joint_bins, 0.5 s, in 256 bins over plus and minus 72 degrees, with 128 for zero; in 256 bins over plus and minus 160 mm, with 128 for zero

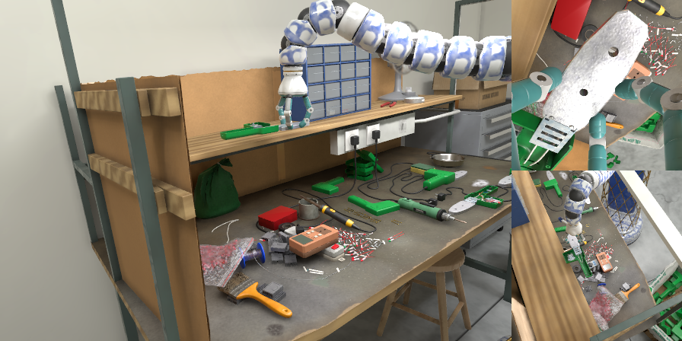R joints -49 32 25 7 -7 -40 -142, 886 -58 376, 6 -1 -100, -73 68 -5, 50, tips 0 -44 146, 21 16 145, -24 15 145. Torso joints 567. Camera 795 1071 555, 19 -94 -27, -98 -17 -9

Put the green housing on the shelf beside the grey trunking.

150 131 123 124 123 132 116 63 128 128 128 128 128 128 128 128 128 128
